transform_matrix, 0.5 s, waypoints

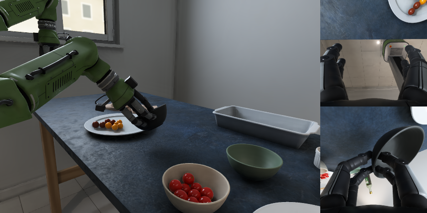R 654 8 1008, 65 -26 -72, 58 78 24, 0, tips 19 -7 146, 18 6 145, -18 10 145, -18 -4 146. L 503 448 1134, -2 -2 -100, -3 -100 2, 126, tips 18 74 147, 18 -74 147, -18 -74 147, -18 74 147. Camera 299 -437 1189, 65 72 -24, 75 -67 3
right matrix: -0.494 0.579 0.648 0.654 0.569 0.779 -0.262 0.008 -0.657 0.239 -0.715 1.008; gripper: 0.000; thumb: 0.019 -0.007 0.146; index: 0.018 0.006 0.145; middle: -0.018 0.010 0.145; ring: -0.018 -0.004 0.146
left matrix: 0.999 -0.027 -0.019 0.503 -0.027 -0.999 -0.020 0.448 -0.019 0.021 -1.000 1.134; gripper: 0.126; thumb: 0.018 0.074 0.147; index: 0.018 -0.074 0.147; middle: -0.018 -0.074 0.147; ring: -0.018 0.074 0.147

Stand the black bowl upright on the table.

right matrix: -0.425 0.745 0.514 0.645 0.819 0.558 -0.132 -0.036 -0.385 0.365 -0.848 0.988; thumb: 0.018 0.015 0.134; index: 0.019 -0.025 0.124; middle: -0.017 -0.017 0.130; ring: -0.017 0.022 0.130
left matrix: 0.999 -0.027 -0.019 0.503 -0.027 -0.999 -0.019 0.447 -0.018 0.020 -1.000 1.134
